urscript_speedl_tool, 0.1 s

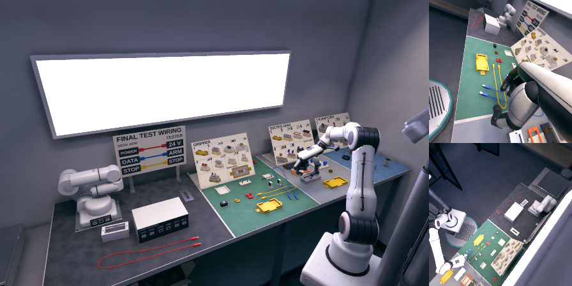R 565 787 1238, 0 99 -17, -100 1 7, 26, tips 22 30 159, 25 93 156, 9 62 105, -14 57 94, -30 56 85. Base. Camera 921, 1 42 91, 100 -2 0

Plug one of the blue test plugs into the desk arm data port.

speedl(in_tool([-0.063, 0.126, 0.178, 0.06, 0.13, -0.40]), a=5)
rq_move(228)
set_thumb([0.005, 0.030, 0.000])
set_index([0.001, -0.027, -0.001])
set_middle([0.000, 0.000, 0.000])
set_ring([0.000, 0.000, 0.000])
set_little([0.000, 0.000, 0.000])
set_base([0.000, 0.000, 0.00])
